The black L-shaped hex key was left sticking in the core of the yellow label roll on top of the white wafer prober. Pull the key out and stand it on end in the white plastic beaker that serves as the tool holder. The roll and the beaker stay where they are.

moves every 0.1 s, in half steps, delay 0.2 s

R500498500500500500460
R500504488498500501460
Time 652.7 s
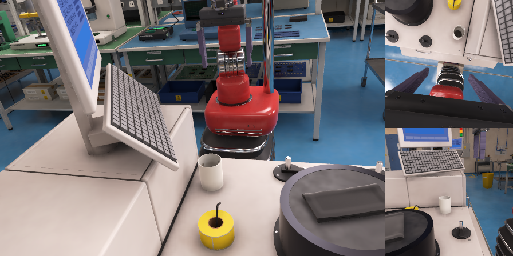C530 R514585494500600500404500526128

R497516469494500502460
R494528442488500503500
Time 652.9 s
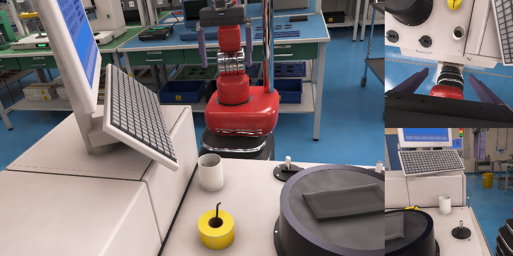C530 R514585494500600499404500526128

R493540422484500505460
R492546405480498506460
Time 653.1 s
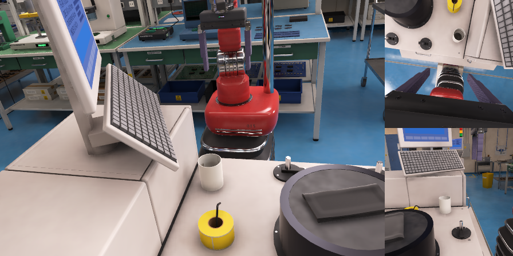C530 R514587489499600497404500526115

R494548397478498507500
R495546394478500507500
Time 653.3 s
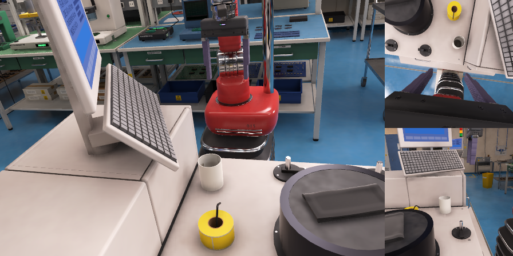C530 R513592480497600491404500526097

R495546394478500507500
R495546394475500506500
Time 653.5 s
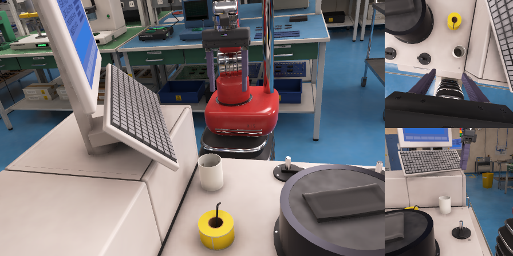C530 R513597469495599484403500526079

R492546394475500506500
R491546395477498505500
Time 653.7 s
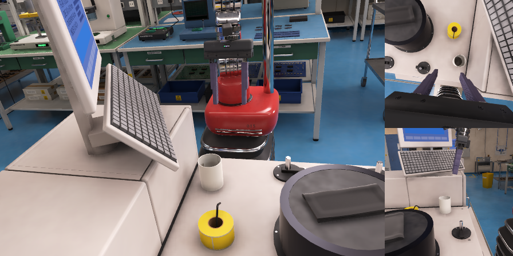C530 R512602458493597477403499526070

R488546394478498507500
R483546397476500508500
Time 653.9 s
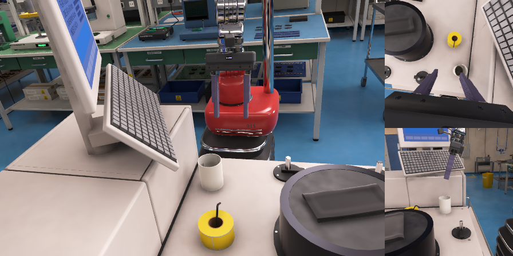C530 R511608446491595469403499526070

R479548400475500506500
R472548407477498505500
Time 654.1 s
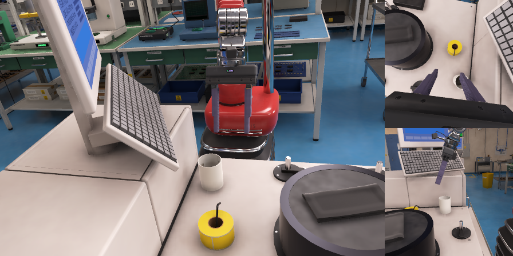C530 R510613435489592463403499525070

R466548415478498507500
R464540435483500506500
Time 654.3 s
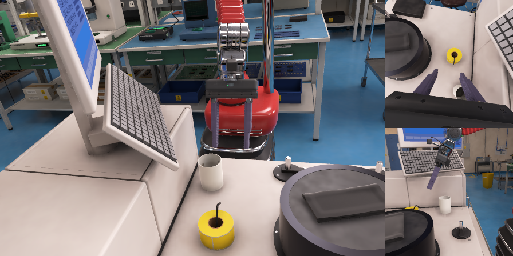C530 R508618425488589455403499525070

R471530457486500504500
R480516475489500502500
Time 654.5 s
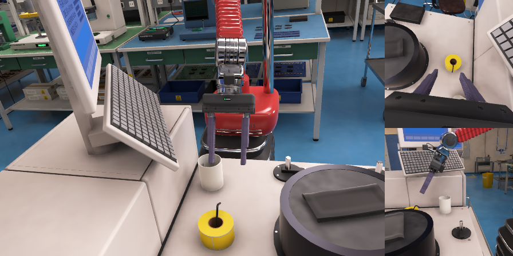C530 R505623418486586451403499525070

hold
hold
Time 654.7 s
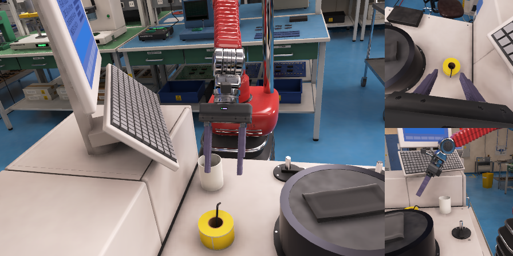C530 R501627412485583446403499525070

hold
hold
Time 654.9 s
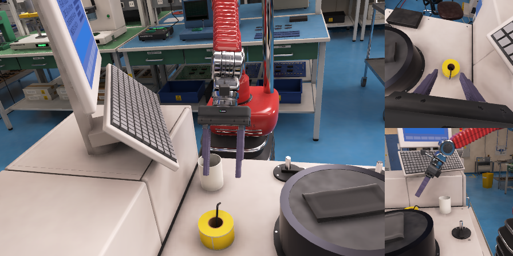C530 R500627412485582445403499525070

hold
hold
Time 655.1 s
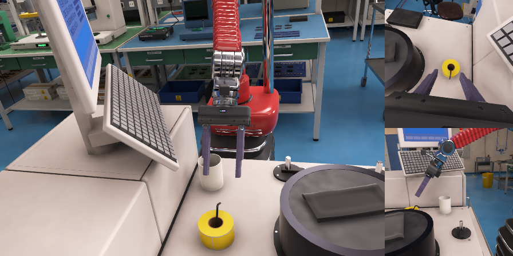C530 R500627412485582445403499525070

R501496502
hold
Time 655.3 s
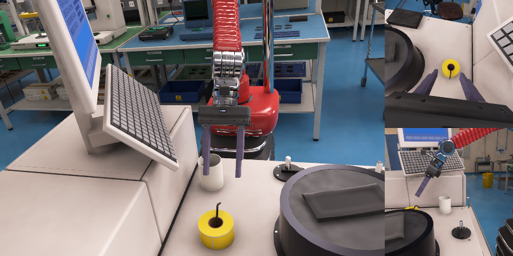C530 R500627412485582445403499525070

R500496500
hold
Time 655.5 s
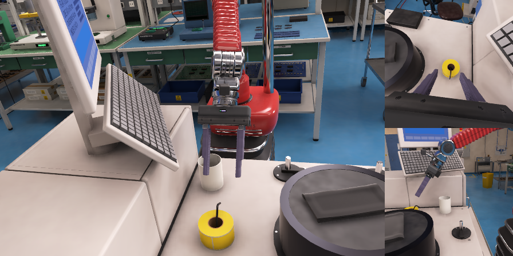C530 R501627412485582445403499525070

hold
R494516499500500500460
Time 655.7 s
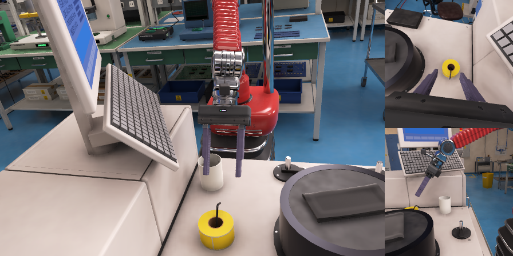C530 R501627412485582445403499525070

R491534496500502500460
R486550492500502500460
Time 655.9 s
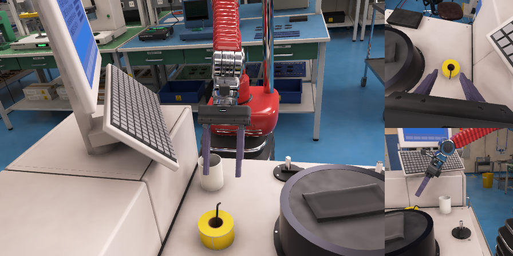C530 R500627412485582445403499525070

R485554491499502498500
R486554490501502497467
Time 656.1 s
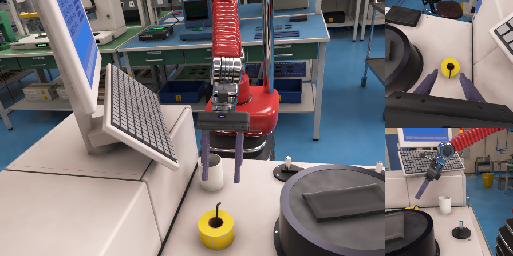C530 R499631411484582445403499526070

R490544488
R491534486
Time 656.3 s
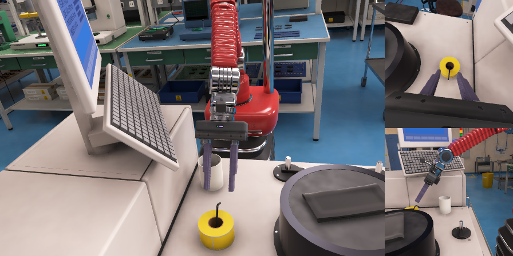C530 R497639410485582445404500527048

R492528484
R495524484
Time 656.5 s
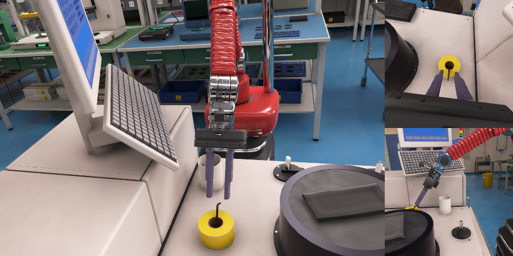C530 R496643408485583446404500527031

R496520486
R497510492
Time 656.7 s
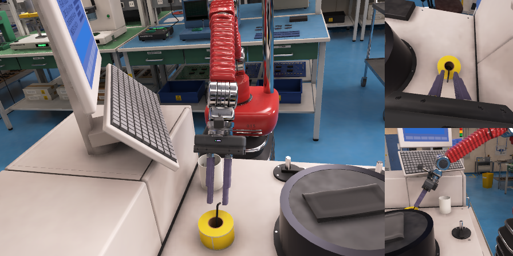C530 R496646406485583446404500527028

hold
hold
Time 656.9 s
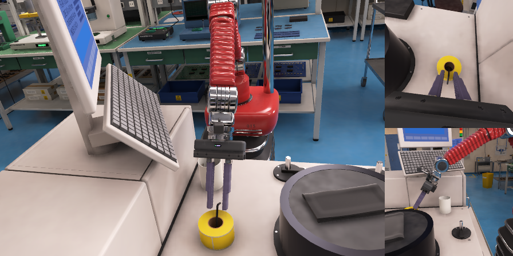C530 R495648405485583446404500527028

R500498500500500500472
hold
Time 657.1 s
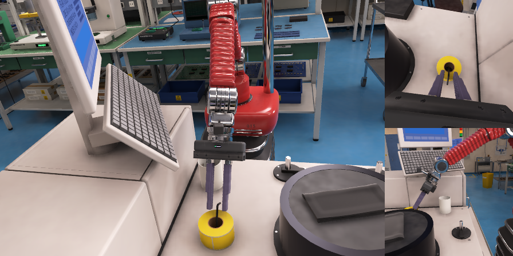C530 R495649405485583446404500527028

hold
hold
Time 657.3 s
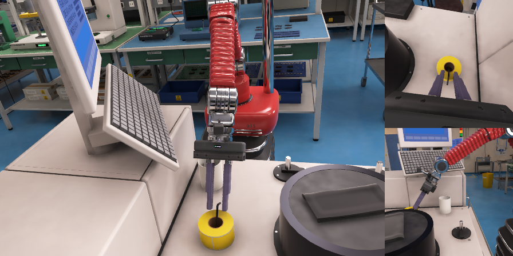C530 R495649405485583446404500527028

hold
hold
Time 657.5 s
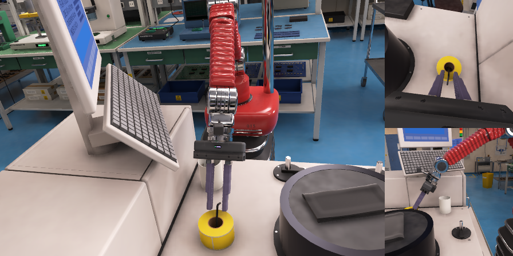C530 R495649405485583446404500527028

hold
hold
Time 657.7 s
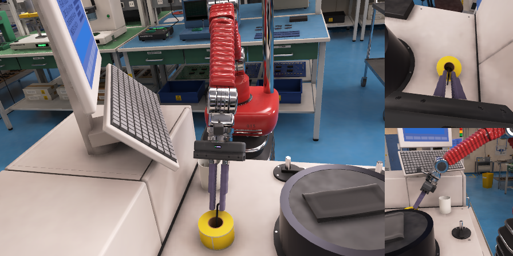C530 R495649405485583446404500527010

hold
hold
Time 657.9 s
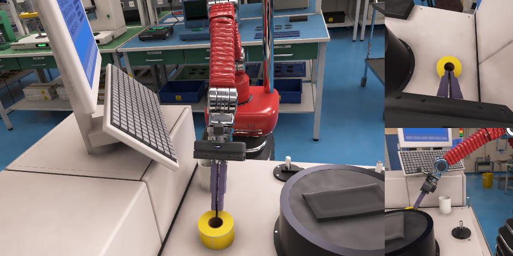C530 R495649405485583446404500527005

R503478508
R504458514
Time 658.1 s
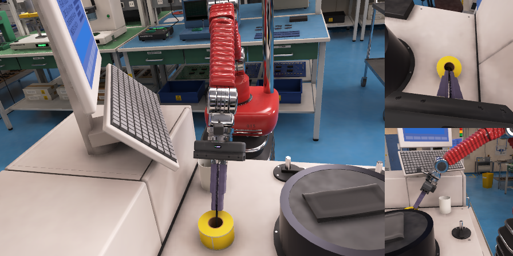C530 R495649405485583446404500527004

R506444517
R505442518
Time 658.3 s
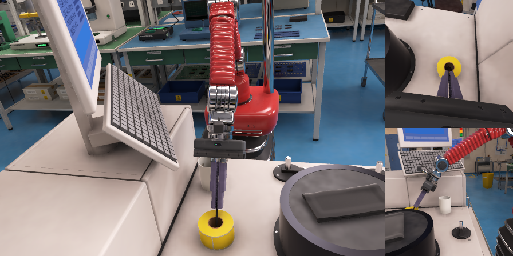C530 R495646406485582446404500527004

R506436520
R507436522504500500500
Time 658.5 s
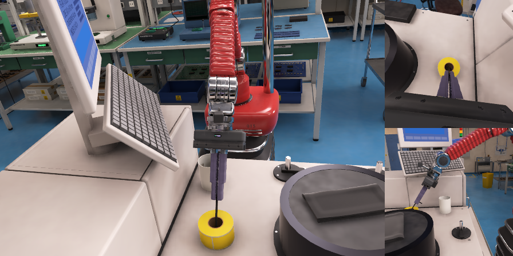C530 R496642407485583446404500527004

R507428526512502500500
R507420533519502497500
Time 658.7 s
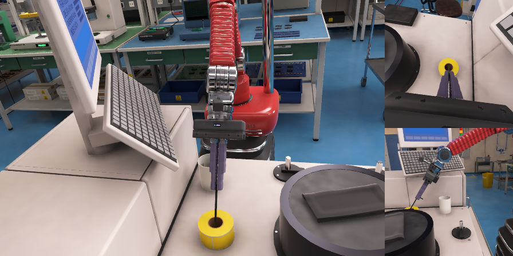C530 R496635409485582446404500527004

R504420552527500495500
R497432570532500494500
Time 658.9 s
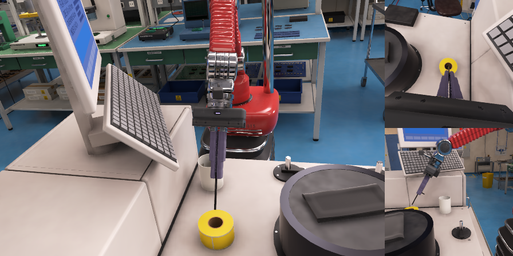C530 R497626413485585450404499528004

R488460590531502497500
R480484603531502497500
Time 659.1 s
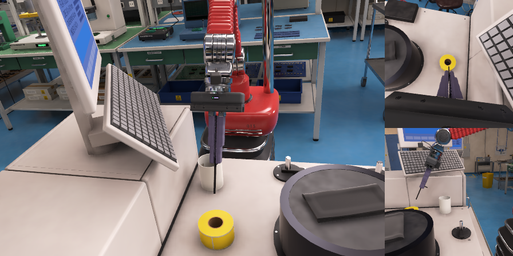C530 R498618419487590459404498527004

R478496604528502496500
R481502594526500496500
